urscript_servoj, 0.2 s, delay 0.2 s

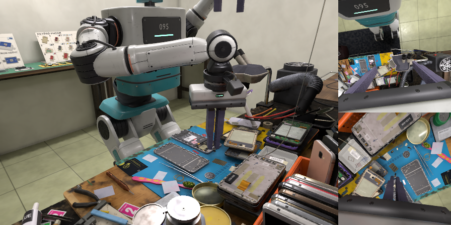R joints 76 33 -71 77 -97 98 83, 528 -189 37, -9 9 -99, -65 -76 -1, 7. L joints 142 21 -101 81 -43 106 -118, 380 88 386, 0 0 -100, 0 100 0, 128. Torso joints 253. Camera 843 -653 341, -67 65 -36, 70 71 -3
servoj([1.3252, 0.5720, -1.2442, 1.3451, -1.6921, 1.7164, 1.4536]) # right
rq_move(241) # right
servoj([2.4790, 0.3672, -1.7603, 1.4189, -0.7518, 1.8444, -2.0537]) # left
rq_move(0) # left
set_torso([0.253])

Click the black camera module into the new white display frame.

servoj([1.2577, 0.6248, -1.2080, 1.5155, -1.7335, 1.6513, 2.1911]) # right
rq_move(240) # right
